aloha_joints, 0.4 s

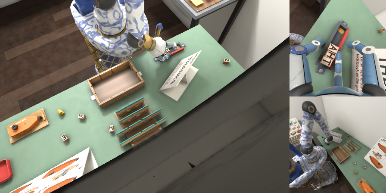R joints -14 27 -18 146 87 51 -85, 343 152 35, 9 67 -74, 100 -4 7, 48, tips 0 -50 147, 30 17 147, -9 8 145. Torso joints 467. Camera 737 -255 736, -34 21 -91, 59 81 -3
[-0.240, 0.470, -0.321, 2.546, 1.519, 0.884, -1.478, 0.34, 0.000, -0.050, 0.147, 0.030, 0.017, 0.147, -0.009, 0.008, 0.145, 0.467]

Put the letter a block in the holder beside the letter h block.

[-0.240, 0.470, -0.321, 2.546, 1.519, 0.883, -1.477, 0.40, 0.000, -0.049, 0.147, 0.030, 0.017, 0.147, -0.023, 0.015, 0.147, 0.467]
